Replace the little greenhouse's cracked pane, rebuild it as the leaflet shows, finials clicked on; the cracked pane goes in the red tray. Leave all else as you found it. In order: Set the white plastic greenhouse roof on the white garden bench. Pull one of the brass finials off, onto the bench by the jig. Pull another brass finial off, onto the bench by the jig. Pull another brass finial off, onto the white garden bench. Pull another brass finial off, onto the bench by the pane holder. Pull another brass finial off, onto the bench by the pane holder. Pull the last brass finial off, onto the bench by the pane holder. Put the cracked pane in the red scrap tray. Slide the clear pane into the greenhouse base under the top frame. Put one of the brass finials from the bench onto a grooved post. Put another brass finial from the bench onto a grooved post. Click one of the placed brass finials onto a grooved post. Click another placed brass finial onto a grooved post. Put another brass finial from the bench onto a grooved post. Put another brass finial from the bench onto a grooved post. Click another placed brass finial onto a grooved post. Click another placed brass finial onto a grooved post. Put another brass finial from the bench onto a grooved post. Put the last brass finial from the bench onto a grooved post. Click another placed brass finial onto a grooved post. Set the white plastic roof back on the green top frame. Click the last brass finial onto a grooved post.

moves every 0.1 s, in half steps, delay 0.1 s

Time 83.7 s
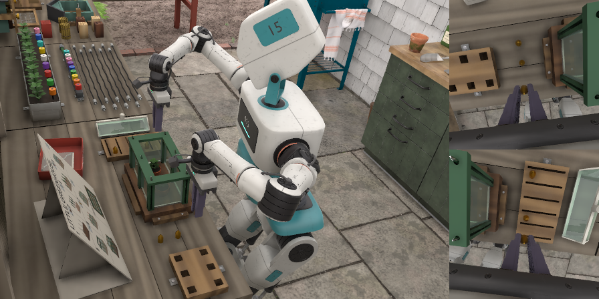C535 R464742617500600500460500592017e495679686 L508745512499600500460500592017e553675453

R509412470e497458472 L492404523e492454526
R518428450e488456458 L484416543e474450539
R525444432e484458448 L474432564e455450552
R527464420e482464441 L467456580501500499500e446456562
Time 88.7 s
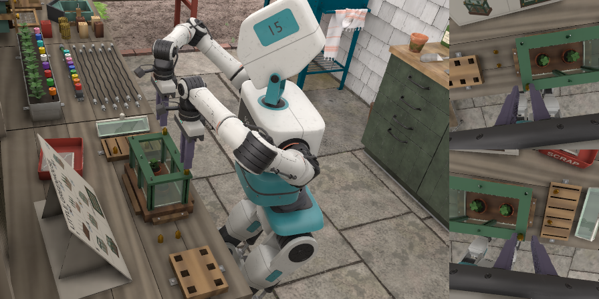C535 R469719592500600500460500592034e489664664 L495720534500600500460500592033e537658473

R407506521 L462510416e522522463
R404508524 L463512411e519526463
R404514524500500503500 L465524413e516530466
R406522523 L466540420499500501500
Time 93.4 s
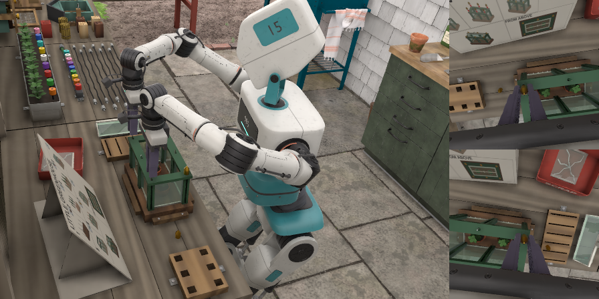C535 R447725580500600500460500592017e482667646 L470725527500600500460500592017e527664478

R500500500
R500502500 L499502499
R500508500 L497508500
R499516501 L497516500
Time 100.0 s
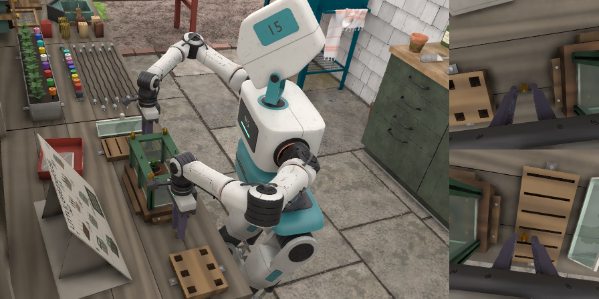C535 R455761614501600500459500591034e489684680 L495766507500600500460500591034e545683454

R500510500 L500508500
hold
L500502500
hold
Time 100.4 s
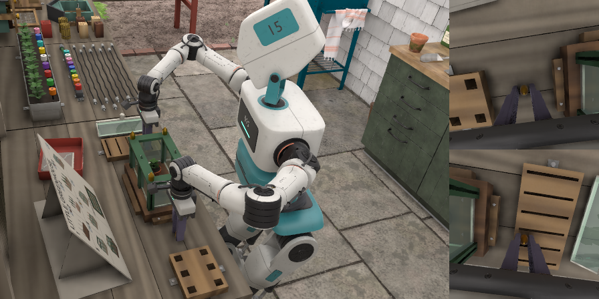C535 R455764614500600500460500591017e488685680 L495769507500600500460500592018e544684454

hold
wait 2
R500476500 L500476500
R500450500 L500448500
R500422500e511468500 L501420501e516466501
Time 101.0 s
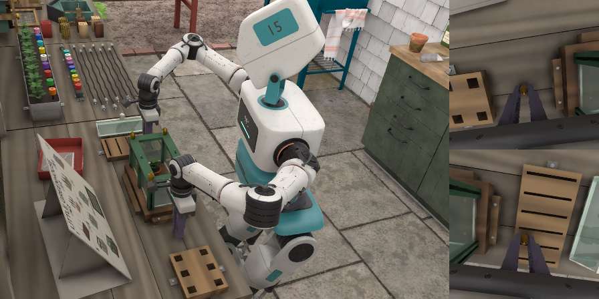C535 R455760614500600500460500592017e488685680 L495765507500600500460500592017e545683454

R500406500e511460497 L500402500e518460504
R499396496500500500500e508460491 L501394499e518460507
R500396489e505460483 L504394501e516460510
R501402470e497456466 L507394510e510460513
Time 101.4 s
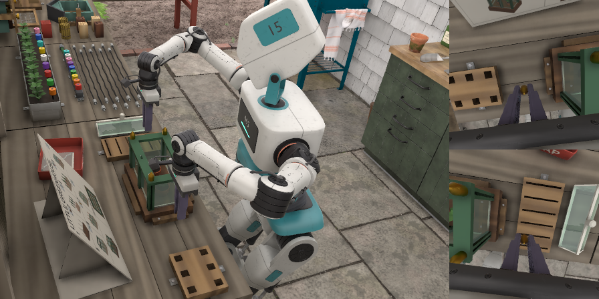C535 R455739613500600500460500592017e491677680 L495744507500600500460500592017e549675454

R502414449e488456449 L517398520500500500500e507460515
R505438424e481460434 L533416535e507460518
R504462407e476468421 L542434546e506462520
R504482398e476476415 L539460543
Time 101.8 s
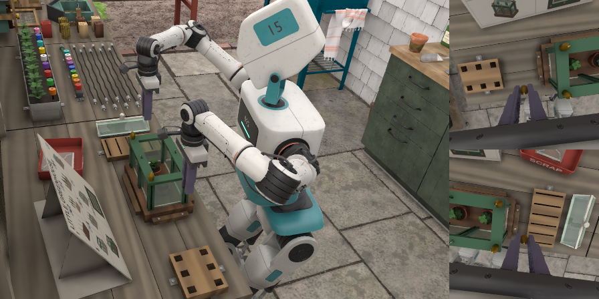C535 R456722600500600500460500592017e489668669 L500723513499600500460500592017e551666458

R504494395e479484413 L530480535
R504496392e483488408 L517494520
R504496392e489490405
R504496395
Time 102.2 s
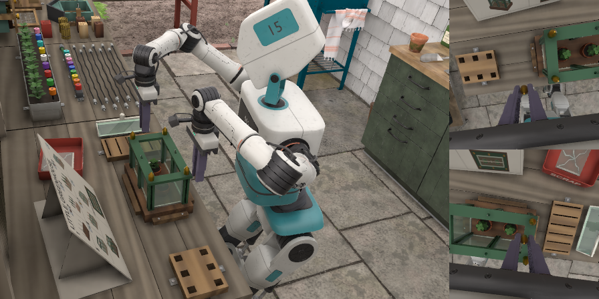C535 R457720577501600501460500592017e484663648 L506719519500600500460500592017e551662460

R504498398
R503502417
R503510439
R501522467
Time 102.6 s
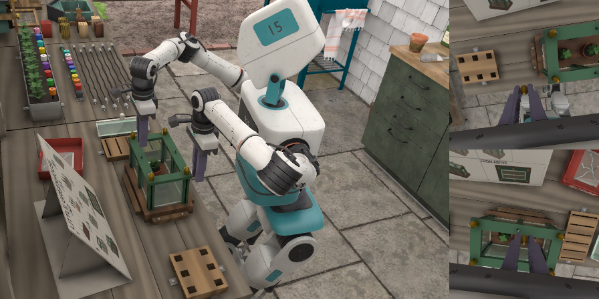C535 R459720556501600501460500592017e484664627 L505719519500600500460500592017e551662460

R498530487
R499522499
hold
hold
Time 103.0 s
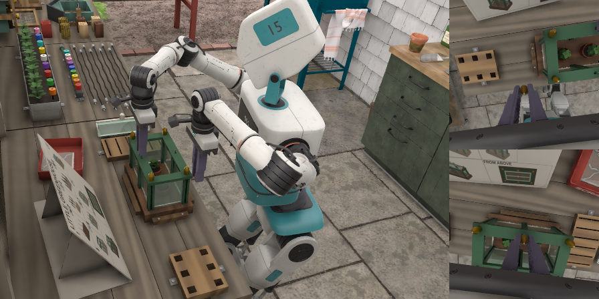C535 R459725553500600500460500592017e483666624 L505719519500600500460500592017e552662460

hold
R500508500
R500516500
R499518499
R499516499500500500513
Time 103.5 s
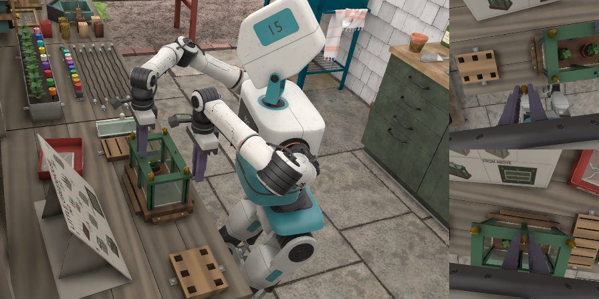C535 R459727553500600500460500592017e483667624 L505719519500600500460500592017e552662460

R500512500
R500508500
R500504500
hold
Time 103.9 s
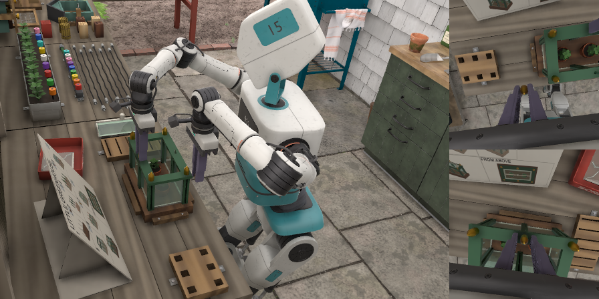C535 R459730553500600500460500592030e482668624 L505719519500600500460500592017e552662460

hold
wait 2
R500482500
R501466501e511480497
R501464501
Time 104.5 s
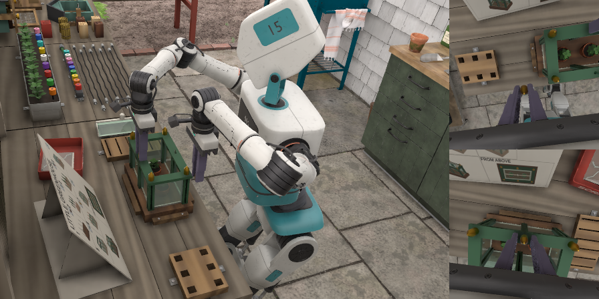C535 R459728553500600500460500592030e482667624 L505719519500600500460500592017e552662460

R500472500
R500484500
hold
hold
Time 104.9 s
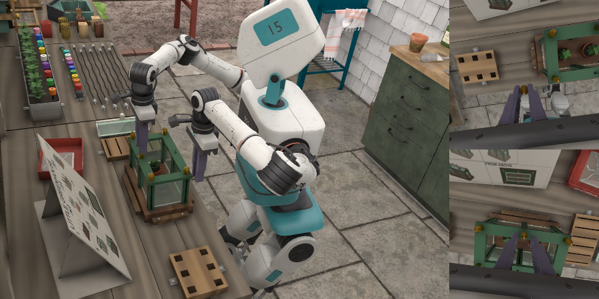C535 R459722553500600500460500592030e484664624 L505719519500600500460500592017e551662460

R500500500500500500470
hold
hold
hold
hold
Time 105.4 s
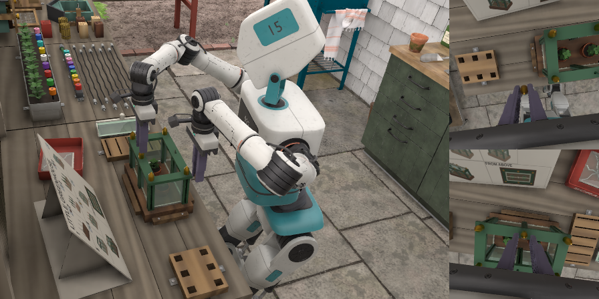C535 R459722554500600500460500592015e484664624 L505719519500600500460500592017e551662460

hold
R500502500
R500514500
R500524500
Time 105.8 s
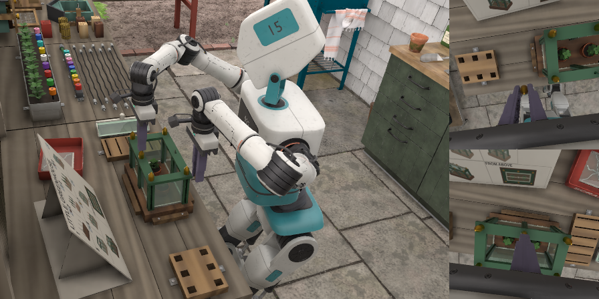C535 R459723553500600500460500591000e484664624 L505719519500600500460500592017e551662460

R500526500
R500532500500500500500
R499534501
hold
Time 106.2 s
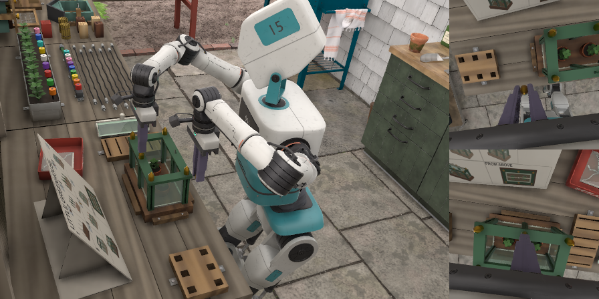C535 R459724553499600499460501592000e483665625 L506719519500600500460500592017e552662460

hold
R499506501
R497484503503500497540
R495468511501504499540
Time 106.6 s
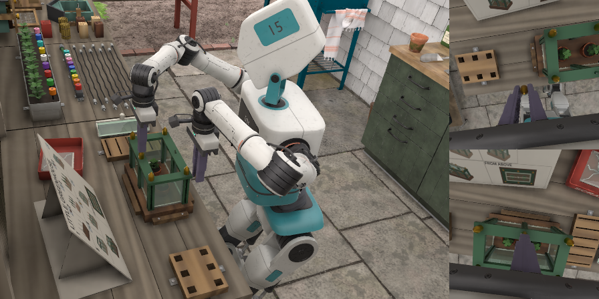C535 R459724554500600500460500592000e483665624 L505719519500600500460500592017e552662460

R493462527500510500540
R484478551500520500540
R474496575500528500528e500490566
R469504590500534500500e501494576
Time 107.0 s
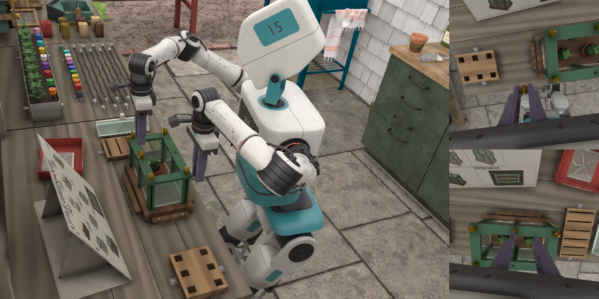C535 R456718562500600500470500596045e484663629 L505719519500600500460500592017e552662460

R469504595500536500500e502500578
R469506595500536500500e505502575
R467506594500536500500
R467504594501536499500
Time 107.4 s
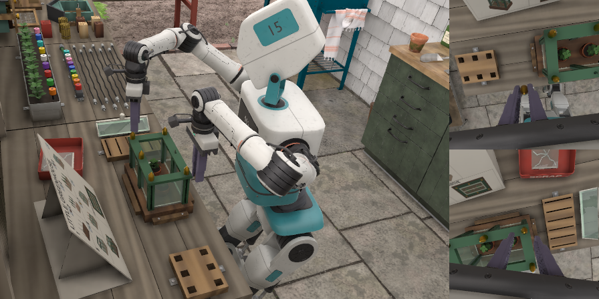C535 R448719583500600499498501600045e484663646 L505719519500600500460500592017e552662460

R469504595501534499500 L499500504
R469506595501534499500 L489500523
R467506597500536500500e516508555 L479500547
R466504598501536501500e519504549 L470502571
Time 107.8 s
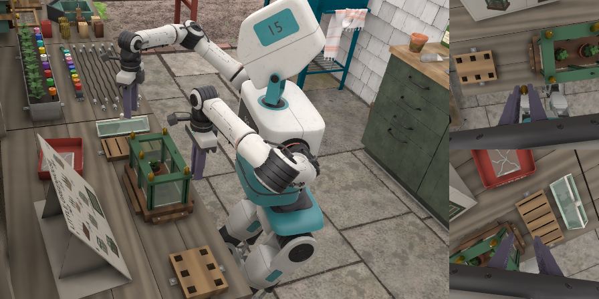C535 R441720604500600499525501597045e486665661 L504719522500600500460500591017e550661462

R469504595501536501500 L462502591
R467504594500536500500 L459502600e436474580
R466506595501536499500 L458500601e442478586
R470510591501536499500 L458500601e446486587
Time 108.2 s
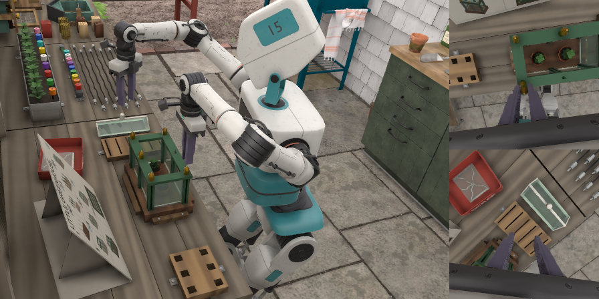C535 R433721625500600499551501586045e490667671 L495719542500600499460501592017e536655476

R473516582501534501500 L459502597e452492587
R476524571501534501500 L466506581
R481534557500534500500 L474512564
R485548541500532500500 L485524536
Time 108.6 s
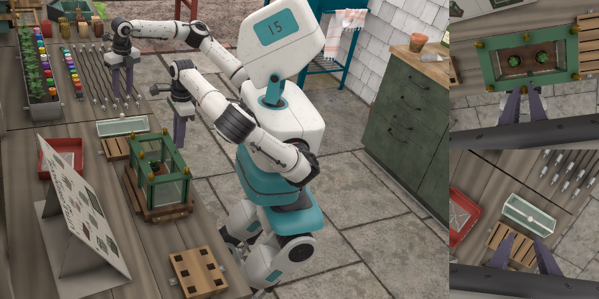C535 R427726642500600499572501569045e492671677 L487720562500600500460501592017e525653495

R488558533501532501500 L493530513
R493570521503532500500 L499522501
R496576513500530500500
R499564504500524500500
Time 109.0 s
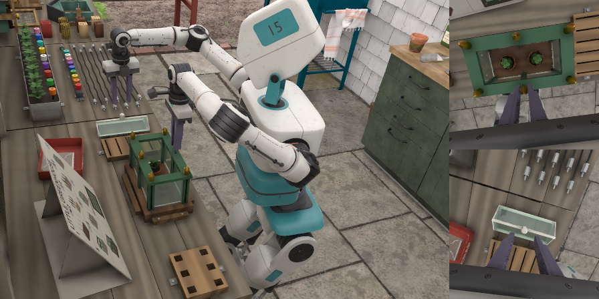C535 R425740649500600500587500550045e492676681 L485725565500600500460500592017e522656499

R499544501500518500500e501508504
R499522499
hold
hold
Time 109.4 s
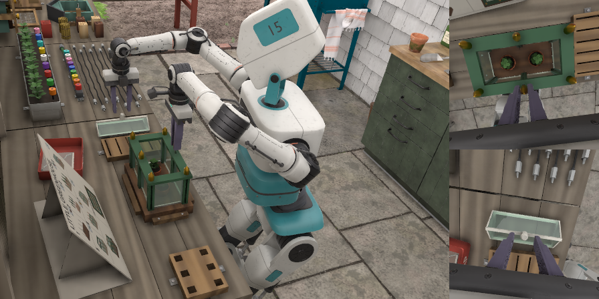C535 R425748649500600500592500540045e492679682 L485725565500600500460500592017e522656499

hold
R501516499500502500500 L497508500
R501534499 L497516500
R500536500 L497520500
R501528501501500501460 L500516500500500500513
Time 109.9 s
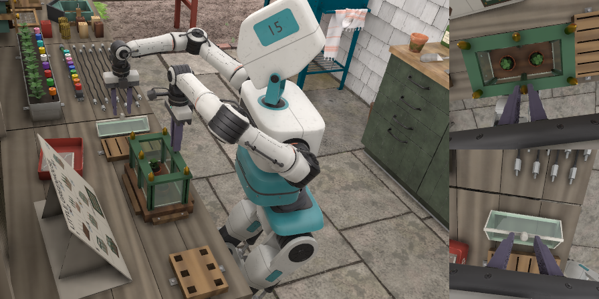C535 R425751649500600500592500539045e492681683 L485727565500600500460500592017e521656499

R503516500501500501460 L501512499
R501508499500500500460 L500508500
R500504500500500500460
R500502500500500500479
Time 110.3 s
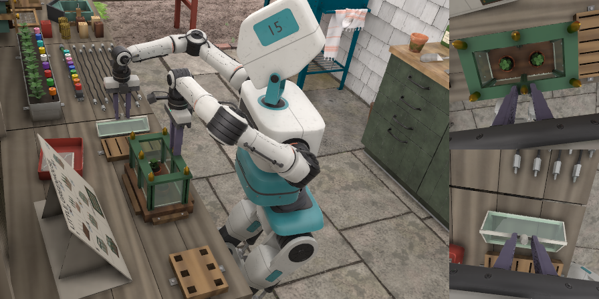C535 R425756649500600500592500539021e492682683 L485730565500600500460500592030e520657499

hold
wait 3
L500484500
L500468500
L501466499e511484505
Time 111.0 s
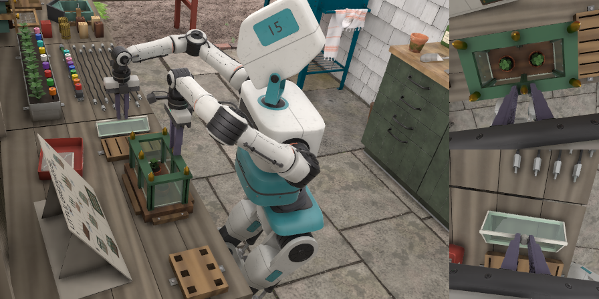C535 R425756649500600500592500539018e492682683 L485728565500600500460500592030e521657499

L500472500
L500484500
hold
hold
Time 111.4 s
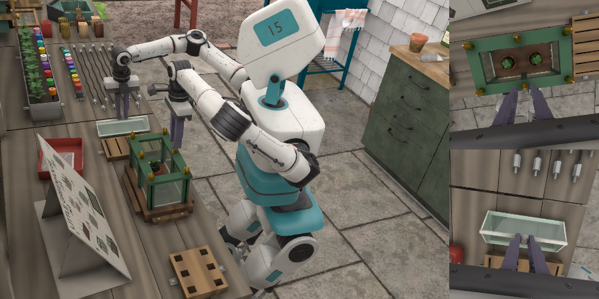C535 R425756649500600500592500539018e492682683 L485722565500600500460500592030e522655500

L500500500500500500470
hold
hold
hold
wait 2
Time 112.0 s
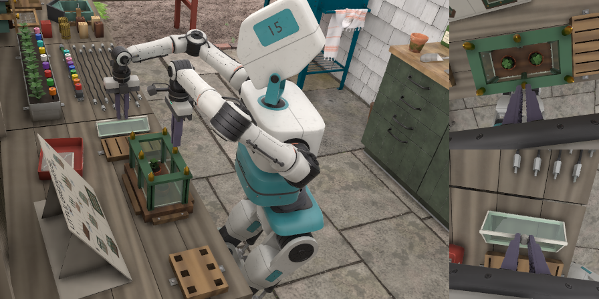C535 R425756649500600500592500539018e492682683 L485722565500600500460500592000e523655500

L499506501
L499518501
L500526500
L501528499
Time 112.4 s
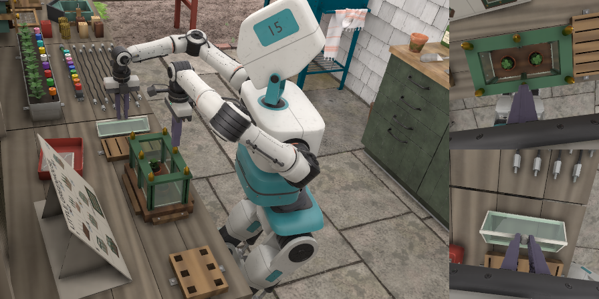C535 R425756649500600500592500539018e492682683 L485724565500600500460500592000e522655499

L501532499
hold
hold
R497476500 L501510499
